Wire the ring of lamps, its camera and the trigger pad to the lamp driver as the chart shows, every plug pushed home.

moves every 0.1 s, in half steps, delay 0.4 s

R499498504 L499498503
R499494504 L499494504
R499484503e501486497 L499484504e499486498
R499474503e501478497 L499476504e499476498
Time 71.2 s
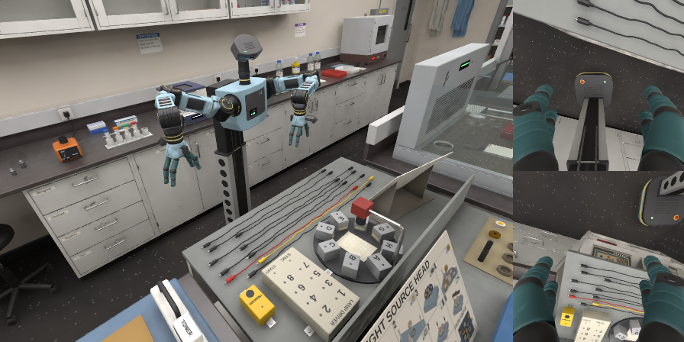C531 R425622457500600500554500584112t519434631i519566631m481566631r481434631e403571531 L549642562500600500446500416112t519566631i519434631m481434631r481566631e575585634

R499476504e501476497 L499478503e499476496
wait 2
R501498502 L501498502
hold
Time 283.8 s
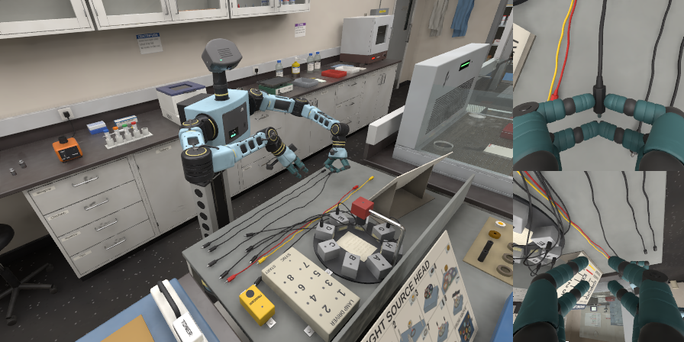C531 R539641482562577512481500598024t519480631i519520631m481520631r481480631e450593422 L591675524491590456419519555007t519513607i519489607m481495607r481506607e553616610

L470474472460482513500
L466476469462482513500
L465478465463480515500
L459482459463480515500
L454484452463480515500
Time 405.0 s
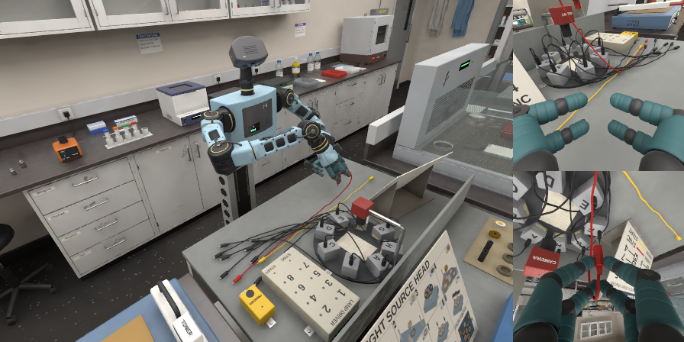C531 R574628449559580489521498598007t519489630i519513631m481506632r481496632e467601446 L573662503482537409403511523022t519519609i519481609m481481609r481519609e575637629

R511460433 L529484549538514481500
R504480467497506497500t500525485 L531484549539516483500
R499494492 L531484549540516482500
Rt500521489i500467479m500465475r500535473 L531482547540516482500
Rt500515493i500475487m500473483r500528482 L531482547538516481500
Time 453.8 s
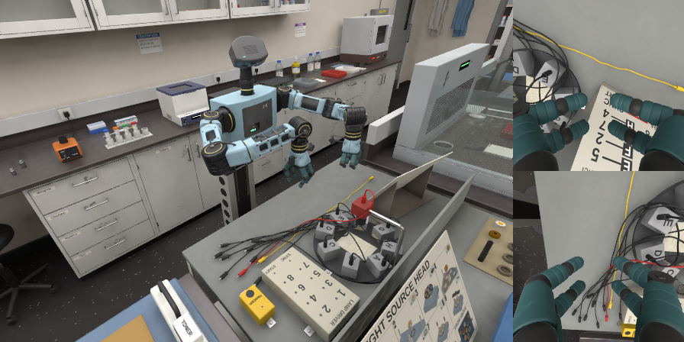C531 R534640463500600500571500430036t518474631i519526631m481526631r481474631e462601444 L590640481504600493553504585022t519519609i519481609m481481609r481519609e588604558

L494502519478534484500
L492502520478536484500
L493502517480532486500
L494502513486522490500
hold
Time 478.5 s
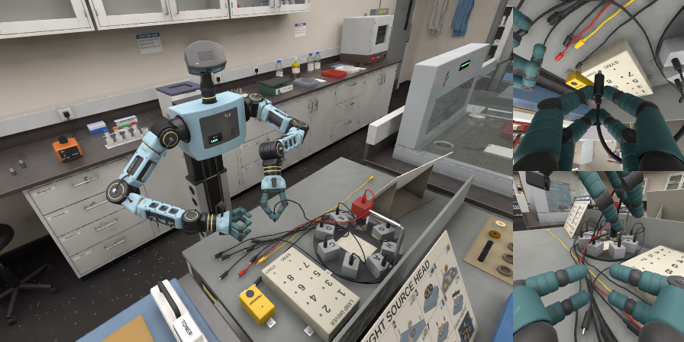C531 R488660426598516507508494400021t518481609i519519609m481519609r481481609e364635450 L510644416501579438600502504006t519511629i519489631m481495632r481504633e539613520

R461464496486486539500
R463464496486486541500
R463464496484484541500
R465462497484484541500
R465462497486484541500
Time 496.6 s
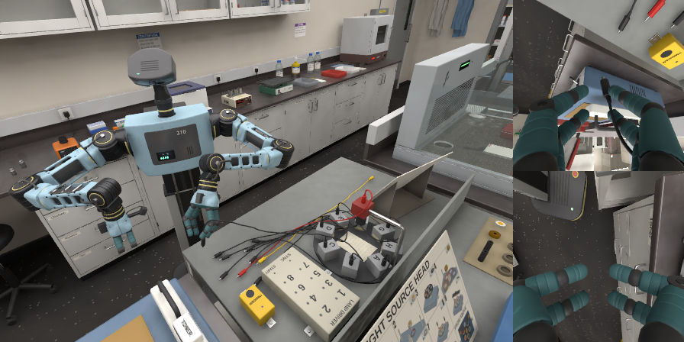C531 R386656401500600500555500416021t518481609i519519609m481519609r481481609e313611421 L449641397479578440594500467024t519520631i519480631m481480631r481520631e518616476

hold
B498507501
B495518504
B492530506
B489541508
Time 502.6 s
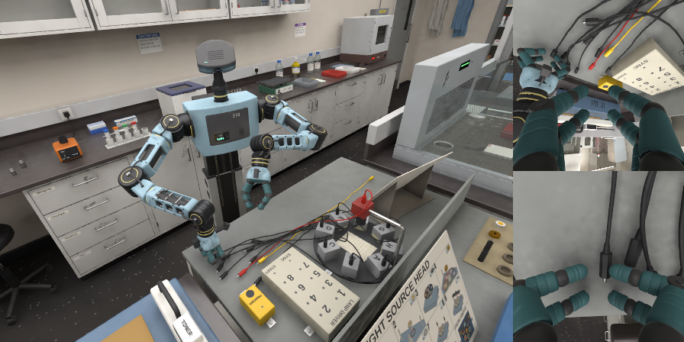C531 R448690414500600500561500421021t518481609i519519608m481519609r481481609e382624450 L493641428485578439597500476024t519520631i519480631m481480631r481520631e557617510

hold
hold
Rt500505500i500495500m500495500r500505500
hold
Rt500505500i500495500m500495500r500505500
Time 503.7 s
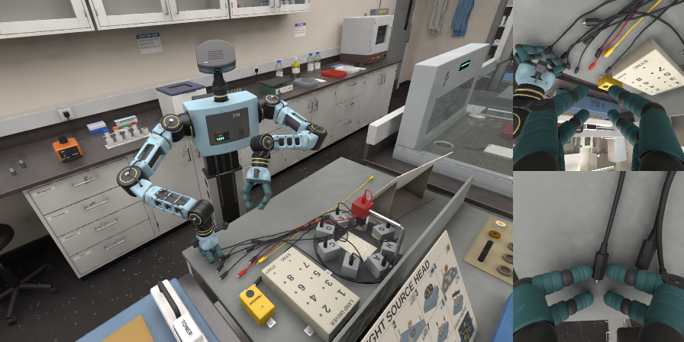C531 R447691416500600500561500421010t518488609i519514609m481512609r481488609e380624451 L493641428485578439597500476024t519520631i519480631m481480631r481520631e557617510

Rt500502499i500496498m500497498r500503498
Rt500506497i500490495m500493494r500507494
Rt500508495i500487492m500490491r500510491
hold
Rt500507495m500490492r500510492
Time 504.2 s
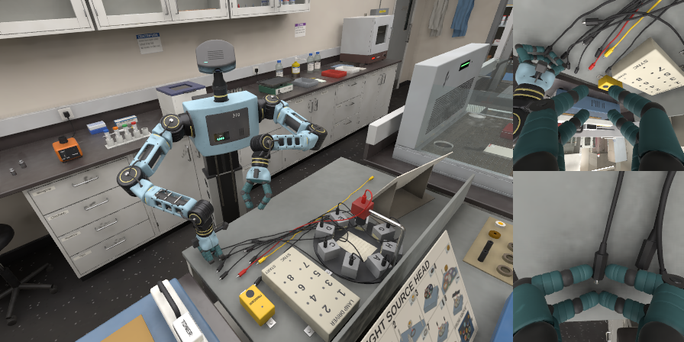C531 R447692416500600500561500421012t518486608i519515608m481507609r481494609e380624451 L493641428485578439597500476024t519520631i519480631m481480631r481520631e557617510

hold
Rt500507496
hold
hold
R501490502
R501480502e500488494
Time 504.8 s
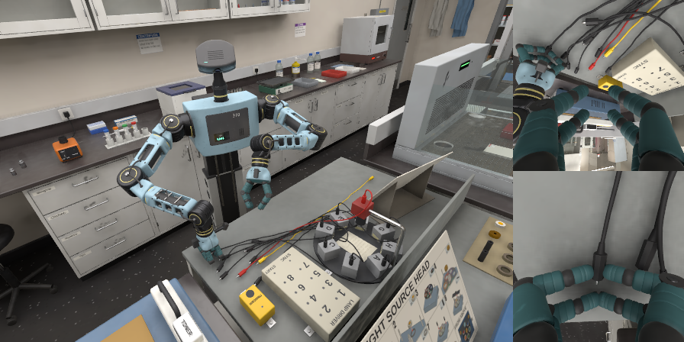C531 R447692416500600500561500420007t518488607i519512608m481505607r481495607e380624451 L493641428485578439597500476024t519520631i519480631m481480631r481520631e557617510

R503470503501502497500
R503466503502504493500
R505464503503508484500
R510464503505510477500
R514464504506514468500
R516464503507516464500
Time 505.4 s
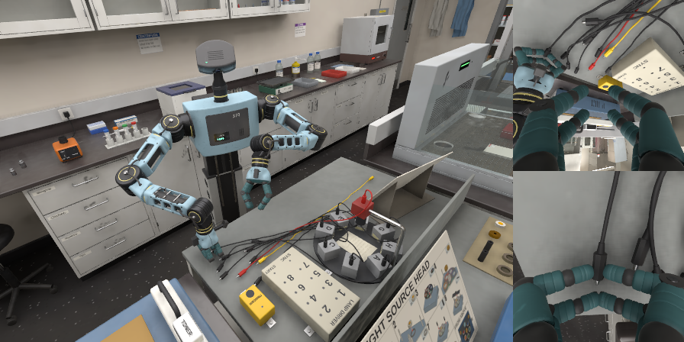C531 R447688416501600501560500420007t518488608i519512608m481505607r481495607e380623450 L493641428485578439597500476024t519520631i519480631m481480631r481520631e557617510

R518466504508516461500
R520466504507516459500
R524470502507518459500
R524472502507518459500
R526472502507518459500
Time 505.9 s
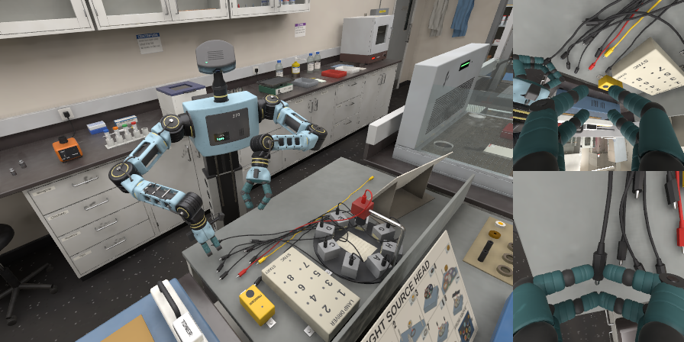C531 R450680416522597504551492414007t518488608i519512608m481505607r481495607e373620453 L492641428485578439597500476024t519520631i519480631m481480631r481520631e557617510

R526472502507518459500
R527472504507518459500
R527474504507516459500
R528474503507516459500
R528474503507518459500
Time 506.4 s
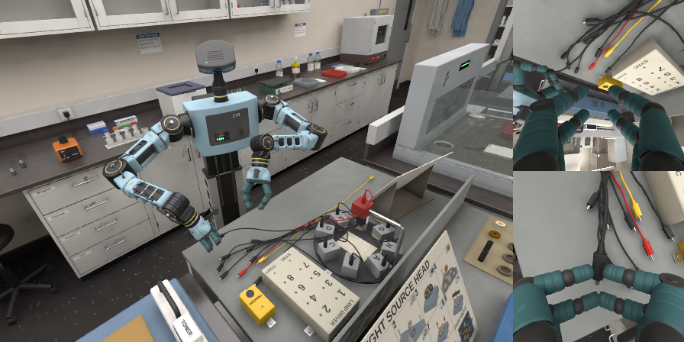C531 R457673416554584504533483407007t518488608i519512608m481505607r481495607e365619458 L492641428485578439597500476024t519520631i519480631m481480631r481520631e557617510

R532476502507518459500
R539478502507518459500
R544484500507518459500
R551488500507518459500
R552490499506518460500e520544510
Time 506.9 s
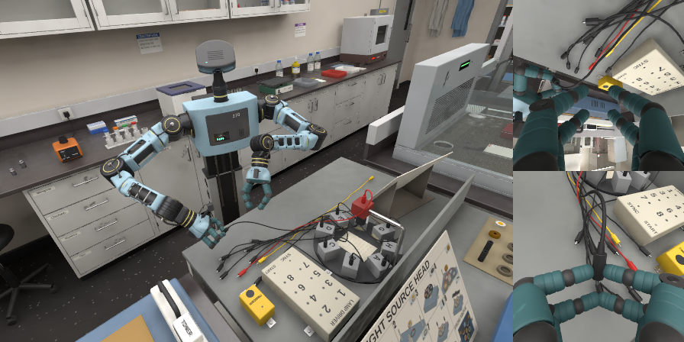C531 R464667416578563500514482403007t518488608i519512608m481505607r481495607e361620462 L492641428485578439597500476024t519520631i519480631m481480631r481520631e557617510

R555490500506518460500e525552513
R557490500506518460500
R557492500507518459500
R556492498507518459500
R556492498506518460500
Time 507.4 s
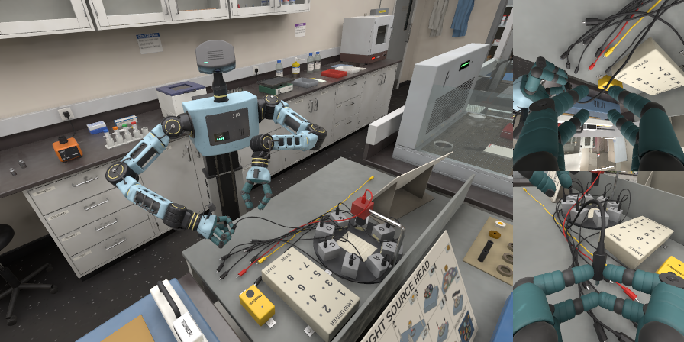C531 R476663415593536491496487401007t518488608i519512608m481505607r481495607e364629465 L492641428485578439597500476024t519520631i519480631m481480631r481520631e557616510

R558492497505516465500
R557494500505514471500
R539496502504510482500
R520498504
hold
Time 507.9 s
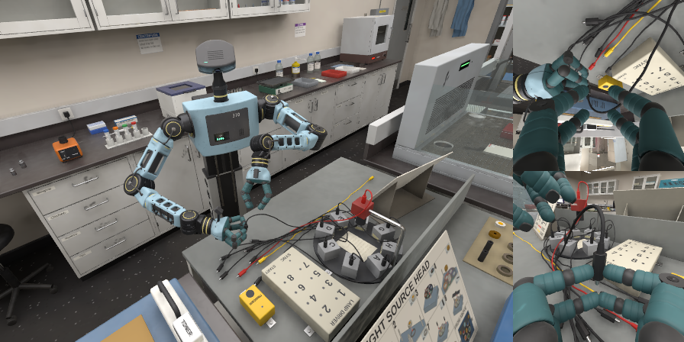C531 R487661414598510481481496402007t518488608i519512608m481505607r481495607e372643471 L492641428485578439597500476024t519520631i519480631m481480631r481520631e557617510

hold
hold
hold
R501498502
hold
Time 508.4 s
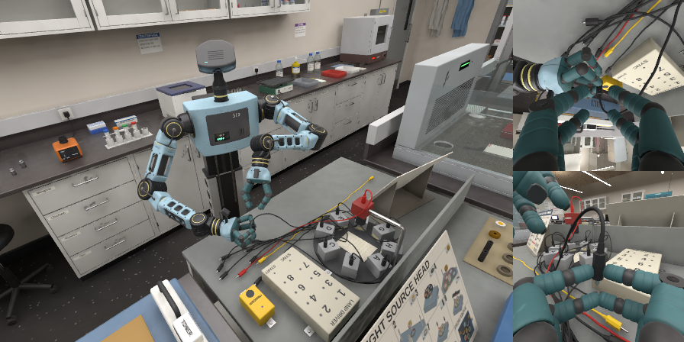C531 R494661414597500476476501403007t518488608i519512608m481505607r481495607e381652476 L493641428485578439597500476024t519520631i519480631m481480631r481520631e557617510

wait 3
L495508485503500497500
L488514466508500493500
L485520455509500490500
L484520453509500490500
L488518458508500493500
L490516463506500494500
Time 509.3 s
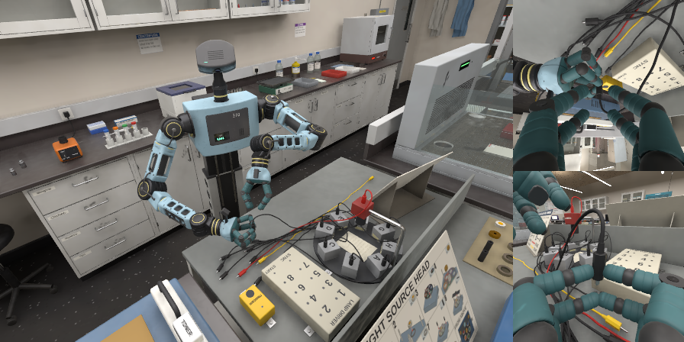C531 R494660414597500476476501403007t518488608i519512608m481505607r481495607e381652476 L492641427485578439597499476024t519520631i519480631m481480631r481520631e556616510

L492514471
L494512477
L495510480
L496510482
L496506489
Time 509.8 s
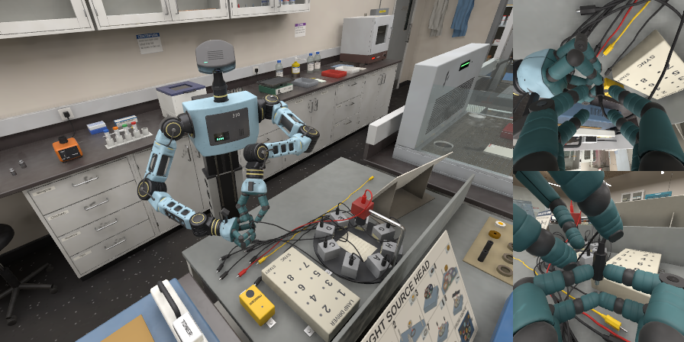C531 R493661414597500476476501403007t518488608i519512608m481505607r481495607e381652476 L489646417490583446597495475024t519520631i519480631m481480631r481520631e546614502

hold
hold
hold
hold
hold
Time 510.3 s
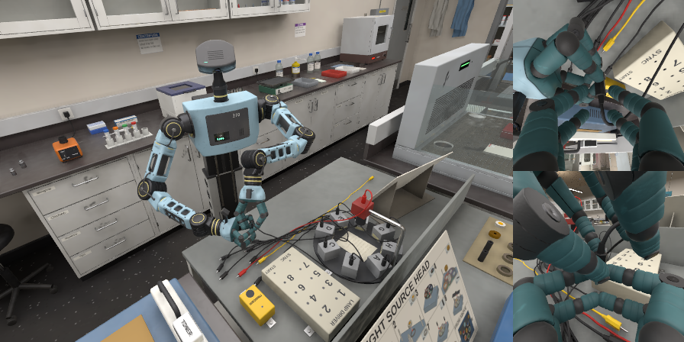C531 R493661414597500476476501403007t518488608i519512608m481505607r481495607e381652476 L488649411491584446597495476024t519520631i519480631m481480631r481520631e542614499

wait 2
Lt500495500i500505500m500505500r500495500
hold
Lt500495500i500505500m500505500r500495500
Lt500494500i500505500m500505500r500495500
Lt500500499i500505500m500505500r500495500
Lt500501500i500505500m500505500r500495500
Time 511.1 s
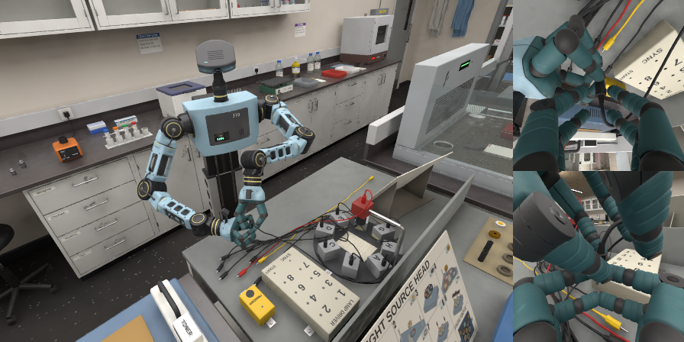C531 R493660414597500476476501403007t518488608i519512608m481505607r481495607e381652476 L488649411491584446597494476019t519517631i519482631m481482631r481518631e542614499

Li500501500m500505500r500495500
Lm500505500r500495500
Lm500505500r500495500
Lm500505500r500495500
Lm500505500r500495500
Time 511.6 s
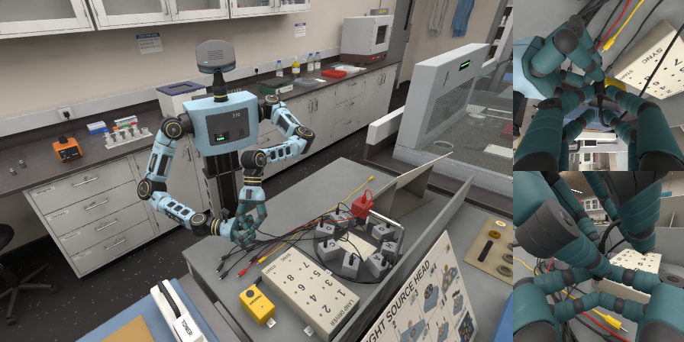C531 R493661414597500476476501403007t518488608i519512608m481505607r481495607e381652476 L488649411491584446597494476011t519516631i519488632m481489631r481511631e542614499

Lm500506500r500494500
Lm500506499r500493499
Lt500489496i500515494m500516492r500484492
Lt500479490i500530483m500530479r500470479
Lt500471483i500539471m500540466r500460466
Lt500473484
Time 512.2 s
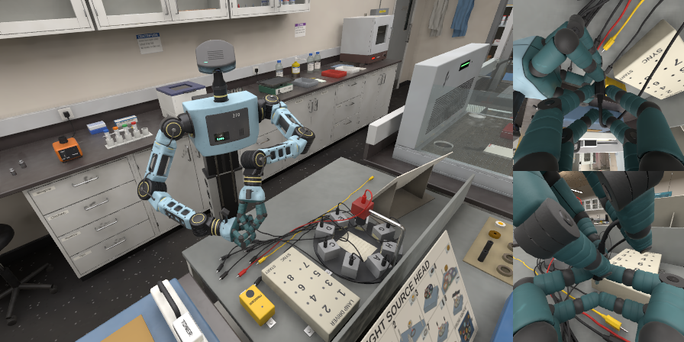C531 R493661414597500476476501403007t518488608i519512608m481505607r481495607e381652476 L488649411491584446597495476012t519516632i519487631m481494633r481507633e542614499

hold
hold
hold
hold
hold
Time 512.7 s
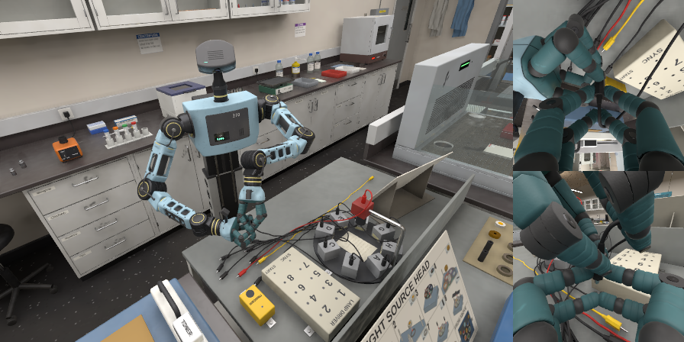C531 R493660414597500476476501403007t518488608i519512608m481505607r481495607e381652476 L488649411491584446597495476006t519512630i519490631m481496632r481505632e542614499

Rt500506496i500492495m500493494r500507494
Rt500502498i500497498m500497498r500503498
Rt500499500i500501500m500501500r500499500
Rt500497500i500503500m500503500r500497500
Rt500495500i500505500m500505500r500495500
Rt500492500i500508500m500511500r500489500 L501498504
Rt500493501i500505501m500510501r500490501
Rt500498501i500502501
Rt500501501m500504501r500496501
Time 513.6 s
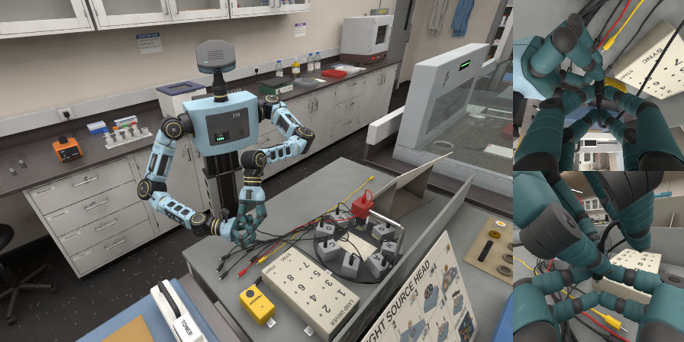C531 R493660414597500476476501403011t518486608i519513608m481507608r481493608e381652476 L488649411491584446597494476006t519512630i519490631m481496632r481505632e542614499

Rt500502500
hold
hold
hold
R499504504 L501494504
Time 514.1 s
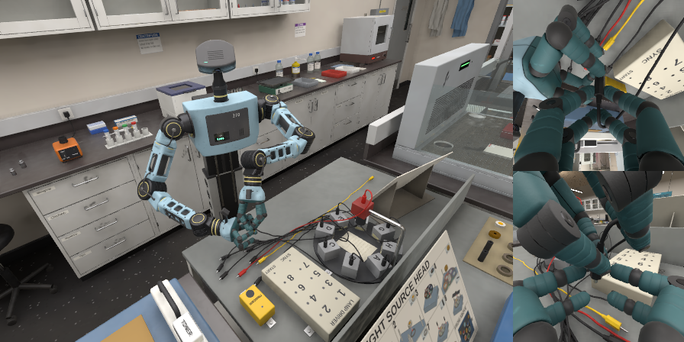C531 R493661414597500476476501403022t518480609i519519609m481519609r481481609e381652476 L488649411491584446597495476006t519512630i519490631m481496632r481505632e542614499

R499508504 L501490504
R495512504 L501486504
R489514506 L501484502
R475512508 L501482502
R462508513 L499480503
R443502517 L499480504
R431496521499498503500e445482525 L504480501500498500500
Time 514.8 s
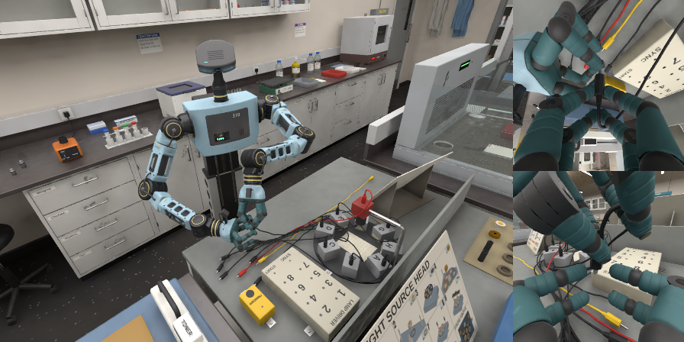C531 R493662414597500476476501403022t518481609i519519609m481519609r481481609e382653477 L488647411491584446597494476006t519512630i519490631m481496632r481505632e542614499

R435492520498494513500e434456499 L523486480496488501500
R449490517496488527500e430428467 L544492456493476504500
R458490514496486537500 L557496438489466506500
R461490511495484542500 L564498434490464508500
R460488512495484542500 L564498434487464506500
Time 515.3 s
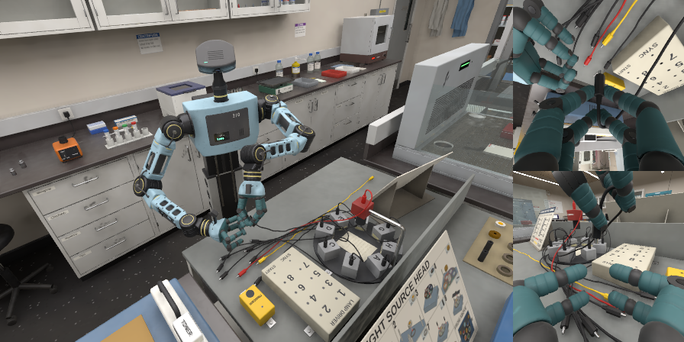C531 R480663417597503477477499403022t518481609i519519609m481519609r481481609e371649482 L489643410492583445597495478006t519512630i519490631m481496632r481505632e541611498

R460486512497484541500 L560498442487466506500
R458486514497486541500 L542498462491476503500
R460488512496486544500 L522496484494486502500
R460488512496486544500
R460486512496484544500
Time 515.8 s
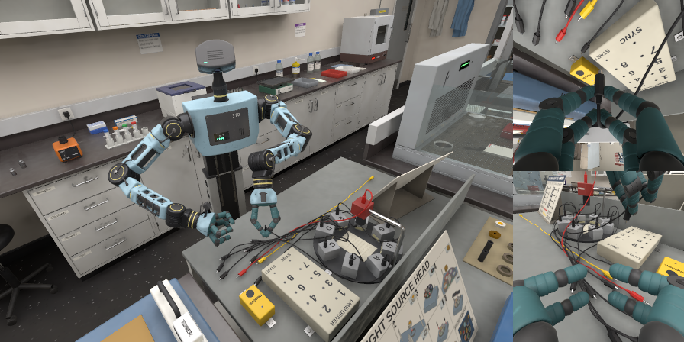C531 R471662419595529486488491401022t518481609i519519609m481519609r481481609e360632472 L502643396502580439600499502006t519512630i519490631m481496632r481505632e538610497

R460486512498484543500
R461484511497484541500
R461484509495486542500
R461484509495486542500
R463484510496484544500
